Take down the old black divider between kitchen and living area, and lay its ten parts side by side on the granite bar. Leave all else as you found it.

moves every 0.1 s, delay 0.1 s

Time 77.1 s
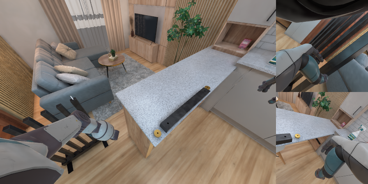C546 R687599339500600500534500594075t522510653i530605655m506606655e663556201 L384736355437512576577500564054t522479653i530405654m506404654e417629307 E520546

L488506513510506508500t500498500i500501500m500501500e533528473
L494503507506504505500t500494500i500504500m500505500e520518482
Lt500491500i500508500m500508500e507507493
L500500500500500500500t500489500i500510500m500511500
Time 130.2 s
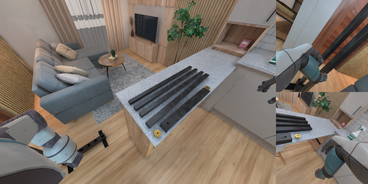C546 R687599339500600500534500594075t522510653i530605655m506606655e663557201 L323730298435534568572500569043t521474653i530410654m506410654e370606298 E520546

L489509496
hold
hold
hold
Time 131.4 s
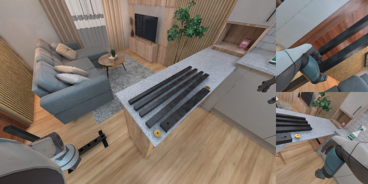C546 R687599339500600500534500594075t522510653i530605655m506606655e663557201 L310737307441501581581501559043t521473653i530410654m506410654e387632281 E520546

L500500500t500496500m500505500
Lt500496500i500503500m499500500
hold
Lt500497500i500503500m500498500
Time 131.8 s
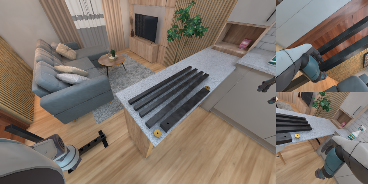C546 R687599339500600500534500594075t522510653i530605655m506606655e663557201 L310737307441500581581500559033t521467653i530414654m506414655e388634279 E520546

Lt500497500i500498500
Lt500497500
Lt500497500
Lt500497500
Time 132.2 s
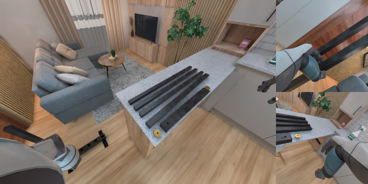C546 R687599339500600500534500594075t522510653i530605655m506606655e663557201 L310737307441500581581500559031t522464653i530412654m506413654e388634279 E520546

Lt500497500i500499500
Lt500497500
Lt500502500i500499500
Lt501488497i500508499m500505499
Lt502474491i500517496m500510497
Lt504463484i500524493m500513495
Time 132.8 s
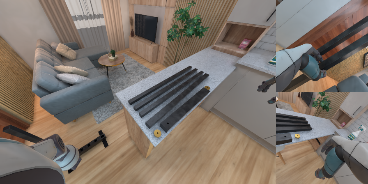C546 R687599339500600500534500594075t522510653i530605655m506606655e663557201 L310737307441500581581500559025t522460653i530414654m506414654e388634279 E520546

Lt504466485m500513495
Lt504466485i499523493m500514495
Lt504467486
hold
L500499500
L500490500
L500478501
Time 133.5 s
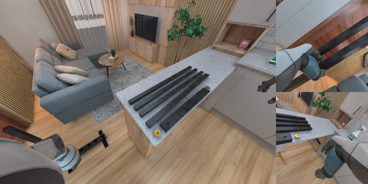C546 R687599339500600500534500594075t522510653i530605655m506606655e663557201 L311736307441500581581500559024t521458652i529415654m505414654e387632281 E520546

L499468502
L502464503
L514463509498500499500e477461531
L527462517496500498500e481457534
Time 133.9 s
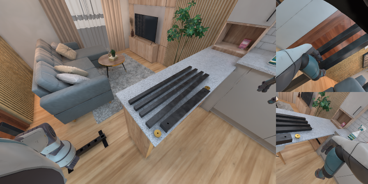C546 R687599339500600500534500594075t522510653i530605655m506606655e664557201 L313723308441502580580500559024t521458652i529415654m505414654e376617292 E520546

L539460525491500497500
L544458529486500495500
L547456530483500493500
L546454530481501492500
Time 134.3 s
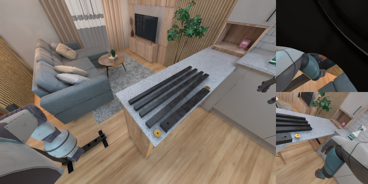C546 R687599339500600500534500594075t522510653i530605655m506606655e663557201 L328710317441519578580504560024t521458652i529415654m505414654e369600303 E520546

L546454529480503491500
L546454529480504491500e470445496
L546454529481505491500e470450488
L545453529483507491500
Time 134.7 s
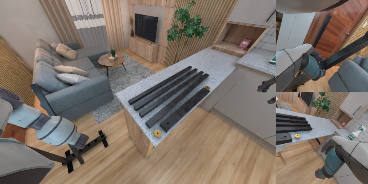C546 R687599339500600500534500594075t522510653i530605655m506606655e663557201 L347692328447549569582510556024t521458652i529415654m505414654e358575307 E520546

L545454529484509491500
L545455528485511492500
L546456528486513494500
L546457527487515495500
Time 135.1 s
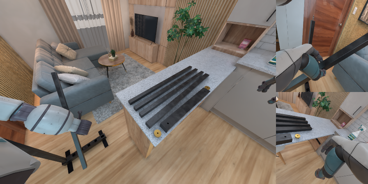C546 R687599339500600500534500594075t522510653i530605655m506606655e663557201 L369673340464572559591512540024t522458652i529415654m505415654e346556299 E520546

L546458528488516496500
L547458527490517498500
L548460527491519499500e501489503
L549462528491520500500e505489509
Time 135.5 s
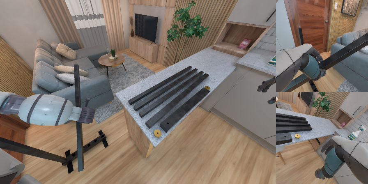C546 R687599339500600500534500594075t522510653i530605655m506606655e664557201 L387658350479582553597513519024t522459652i529415654m505415654e344551297 E520546

L550464528492520501500e508492513
L551465527492519502500
L551468527492519503500
L553469528493519503500
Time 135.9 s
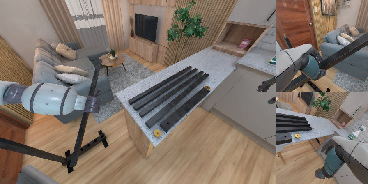C546 R687599339500600500534500594075t522510653i530605655m506606655e663557201 L408644360491588546598516490024t522459652i529415654m505415654e347547302 E520546

L554471528493518503500
L555472529493517503500t503467486e526489532
L555474529492516503500e531488534
L556476529492515503500e532486534
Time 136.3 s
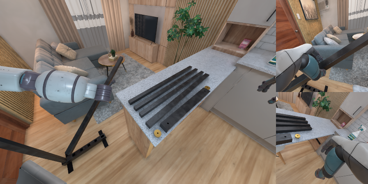C546 R687599339500600500534500594075t522510653i530605655m506606655e664557201 L431633372497593537592518464024t522459652i529415654m505415654e357544314 E520546

L556479527493513502500e537483535
L556480527493512502500e542481535
L557482528493511502500e543484533
L558484529493511501500e544487530
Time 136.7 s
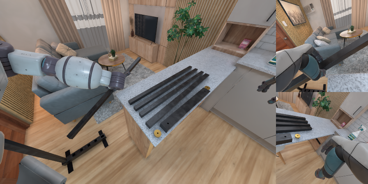C546 R687599339500600500534500594075t522510653i530605655m506606655e663557201 L458624385499597525581515444024t521459652i529415654m505415654e377536332 E520546

L559487529493510501500e548489529
L560488530494509501500e549490527
L560489530494508501500e552493525
L560492529494508500500e553494522
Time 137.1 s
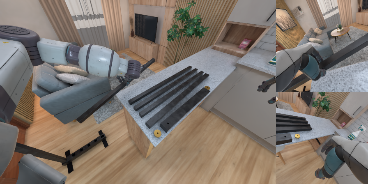C546 R687599339500600500534500594075t522510653i530605655m506606655e663557201 L479620395499599516574511434024t521459652i529415654m505415654e393533341 E520546

L560494529494507500500
L560496529495506500500
L560499529496505500500
L560501529496505499500
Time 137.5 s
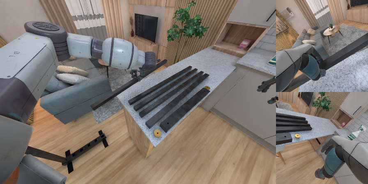C546 R687599339500600500534500594075t522510653i530605655m506606655e663557201 L508619408499600506567505426024t521459652i529415654m505415654e422532351 E520546

L560503529496505499500
L560504529497504500500
L560507529499503500500
L560510528500502499500e567521499
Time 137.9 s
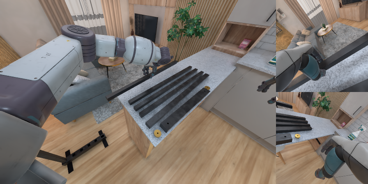C546 R687599339500600500534500594075t522510653i530605655m506606655e663557201 L533621420499600499562500422024t522459652i529415654m505415654e449537354 E520546

L556513527
L551516524501501500500
L535519517
L520523509
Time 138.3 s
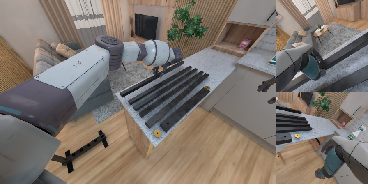C546 R687599339500600500534500594075t522510653i530605655m506606655e663557201 L553626429499600498561499421024t522459652i529415654m505415654e470544351 E520546

L505524505
L500521503502500499500
L497512501t502467486m502514495
L499504500
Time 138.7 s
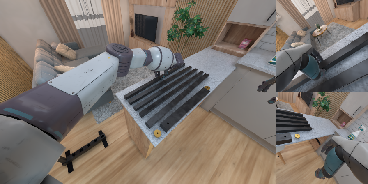C546 R687599339500600500534500594075t522510653i530605655m506606655e664557201 L556636431500600499561499421024t522459652i529415654m505415654e480550348 E520546

hold
L499502500
L499503500t501473490i500518495m500511497
Lt500489497i500507499m500504499
Lt500501500i500499500m500499500
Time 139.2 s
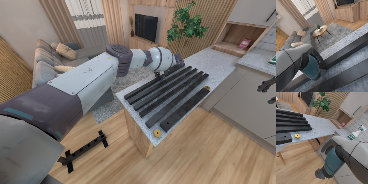C546 R687599339500600500534500594075t522510653i530605655m506606655e663557201 L556636431500600500561500421024t521459653i529415654m506415654e479551349 E520546

hold
Li500499500m500499500
Lt500500499m500499500
Lt500502500i500498500m500498500
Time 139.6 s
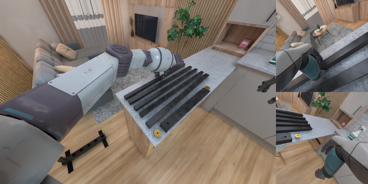C546 R687599339500600500534500594075t522510653i530605655m506606655e663557201 L556636431500600500561500421029t521462652i529413654m506413654e479551348 E520546

Lm500498500
L500499500i500498500
L500490500i499500500m500501500
L499480500t500506500i500499500m500499500
L492472498t500511500i500495500m500496500
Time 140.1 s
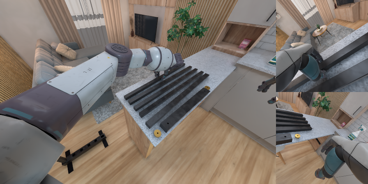C546 R687599339500600500534500594075t522510653i530605655m506606655e663557201 L556634431500600500561500421031t521463653i529411654m506412654e479550348 E520546

L483472494t500514500i501491500m500492500
L466474489500499499500t500511500i501491500
L450480483500498499500i501495500
L438485480500496498500i500500501m499500500
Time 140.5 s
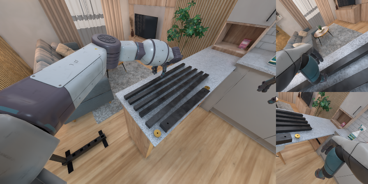C546 R687599339500600500534500594075t521510653i530605655m506606655e663557201 L546623427501600501562500421053t521477653i530402654m506404654e467542352 E520546

L435489478500496498500
L435492477500495498500i500503500
L436495476500495498500t500501501
L436497476500494497500
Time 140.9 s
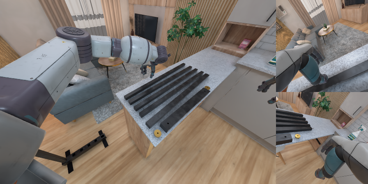C546 R687599339500600500534500594075t522510653i530605655m506606655e663557201 L517618417504600504567500426054t521479653i530405654m505405654e430536353 E520546

L436500476500493497500
L435503475500492498500
L435505474501492498500
L436506474501491498500
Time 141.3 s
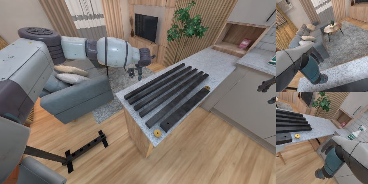C546 R687599339500600500534500594075t522510653i530605655m506606655e664557201 L494618409508600506573498432054t521479654i530405654m505405654e409535348 E520546

L437509474501490498500e444502474
L438511474501489498500e447503472
L439513473501488498500e452506471
L439515472502486499500e453507469
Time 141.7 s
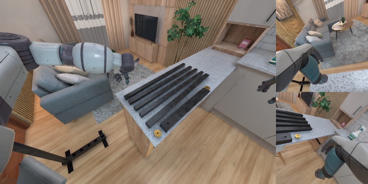C546 R687599339500600500534500594075t522510653i530605655m506606655e663557201 L465622396511599511583497445054t521479654i530405654m505405654e380537334 E520546

L440516472502486499500
L441519471502485500500
L442520471503484500500
L444522471503483501500
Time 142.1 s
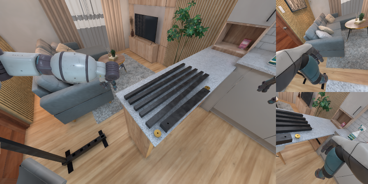C546 R687599339500600500534500594075t522510653i530605655m506606655e664557201 L443629386510598517592497461054t521479654i530405654m505405654e367540324 E520546

L445524471504482502500
L447526470504481503500e478507475
L448527469504481503500e482506477
L449529469505480504500e483505479
